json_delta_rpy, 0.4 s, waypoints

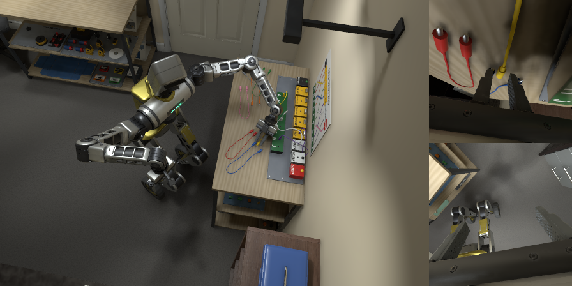R 339 -318 335, 0 0 -100, 0 -100 0, 110. L 469 276 23, 3 -64 -77, 100 6 0, 26. Base. Camera 836 -627 1634, -30 39 -87, 77 64 3

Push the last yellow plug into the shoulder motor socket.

{"right": {"position": {"x": -0.1, "y": -0.1, "z": 0.1}}, "left": {"position": {"x": 0.0, "y": 0.2, "z": -6.4}, "rotation": {"roll": 0.1, "pitch": -0.1, "yaw": 0.0}}}
